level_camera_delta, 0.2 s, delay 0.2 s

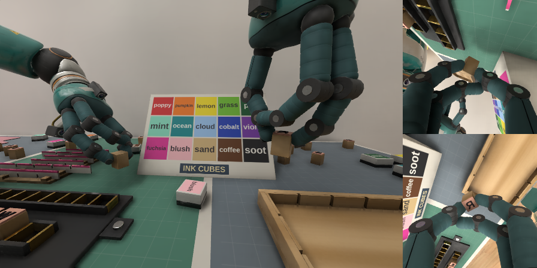R 83 26 155, -1 100 0, 41 0 -91, 0, tips 0 -14 145, 12 15 146, -12 -11 127. L -132 69 224, 68 61 -40, 22 36 91, 0, tips 0 14 146, 12 -15 147, -12 11 127. Base. Camera 126, 0 19 98, 100 0 0

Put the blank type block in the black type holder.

R500500500t500509496i500491497m500498500 L501525501499502498501t500490496i500509497m500502498
